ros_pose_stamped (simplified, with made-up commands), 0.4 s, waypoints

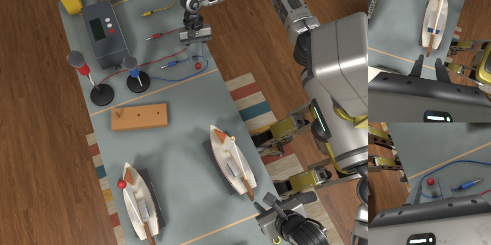R 364 -386 47, 4 52 -85, 100 -8 0, 42. L 324 176 157, 12 -49 -86, -97 -23 -1, 30. Base. Camera 513 203 1034, -4 -34 -94, -97 25 -5
right_pose: {position: {x: 0.3645, y: -0.3856, z: 0.0474}, orientation: {x: -0.705, y: -0.654, z: -0.201, w: 0.185}}
right_gripper: {position: 0.0420}
left_pose: {position: {x: 0.3240, y: 0.1757, z: 0.1574}, orientation: {x: 0.757, y: -0.599, z: 0.206, w: 0.159}}
left_gripper: {position: 0.0303}
base: {forward: 0.0000, left: 0.0000, turn_left: 0.000}

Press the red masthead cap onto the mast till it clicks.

right_pose: {position: {x: 0.3653, y: -0.3761, z: 0.0178}, orientation: {x: -0.702, y: -0.658, z: -0.201, w: 0.185}}
left_pose: {position: {x: 0.3240, y: 0.1758, z: 0.1572}, orientation: {x: 0.757, y: -0.599, z: 0.206, w: 0.159}}
